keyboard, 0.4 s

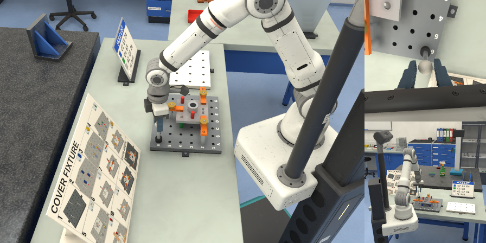R -46 858 854, 0 100 0, 26 0 -97, 31. Base. Camera 1816, 3 70 71, 100 -4 0

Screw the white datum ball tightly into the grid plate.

> d1 q52
